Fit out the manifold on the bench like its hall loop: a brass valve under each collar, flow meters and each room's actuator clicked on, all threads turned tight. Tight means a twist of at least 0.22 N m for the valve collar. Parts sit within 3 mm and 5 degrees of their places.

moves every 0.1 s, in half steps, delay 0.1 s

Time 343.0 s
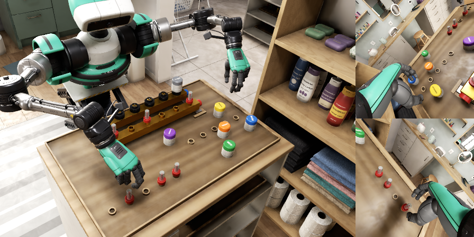C541 R478689392500600501585500447042t515518625i524575625m506575625r490540566l478539559e383657443 L562675497500600500470500595048t515484624i524422625m506422625r490460566l479461559e542657599

R501518494
R500508498498500500500
hold
hold
hold
R498520500
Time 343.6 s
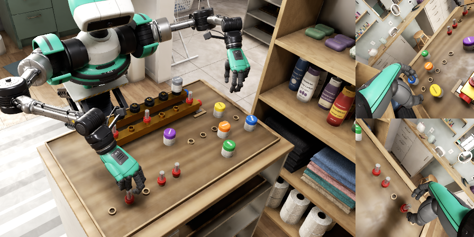C541 R478691391500600500585500447042t515518625i524575625m506575625r490540566l478539559e384659443 L562675497500600500470500595048t515484624i524422625m506422625r490460566l479461559e542657599

R498540500
R498562500
R500566500t500503500i500498500m500497500
R500560500t500509500i500493500m500492500e494512499
R500544500t500512500i500489500m500488500
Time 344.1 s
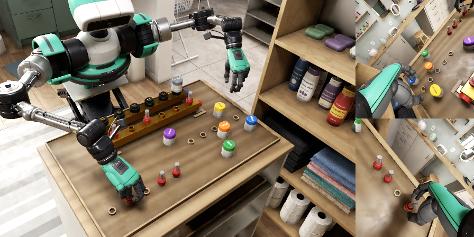C541 R478703391500600500585500447039t515519625i524574625m506574625r490540566l478539559e382663442 L562675497500600500470500595048t515484624i524422625m506422625r490460566l479461559e542657599

R500524500t500511500i500489500m500490500
Rt501510497i499496499m500496498r500501499l501500499
Rt503524491i498491497m500489495r500500497l501500498
Rt505538481i497484493m499481490l501500497
Rt503531487i498486495m499483493r500500497
